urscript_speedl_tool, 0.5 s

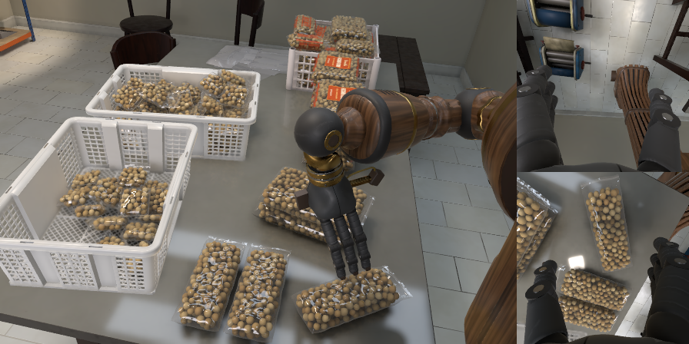R 169 560 586, 26 97 1, 25 -6 -97, 126, tips 0 -75 145, 23 74 147, 0 74 147, -23 74 147. L -122 381 -125, 0 100 0, 20 0 98, 126, tips 0 76 145, 23 -74 147, 0 -74 147, -23 -74 147. Camera 728, 3 58 82, 100 -4 0

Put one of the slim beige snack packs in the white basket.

speedl(in_tool([0.027, 0.035, 0.096, -0.03, 0.08, -0.07]), a=5) # right
rq_move(0) # right
set_thumb([0.000, 0.000, 0.000]) # right
set_index([0.000, 0.000, 0.000]) # right
set_middle([0.000, 0.000, 0.000]) # right
set_ring([0.000, 0.000, 0.000]) # right
speedl(in_tool([0.000, 0.000, 0.000, 0.00, 0.00, 0.00]), a=5) # left
rq_move(0) # left
set_thumb([0.000, 0.000, 0.000]) # left
set_index([0.000, 0.000, 0.000]) # left
set_middle([0.000, 0.000, 0.000]) # left
set_ring([0.000, 0.000, 0.000]) # left
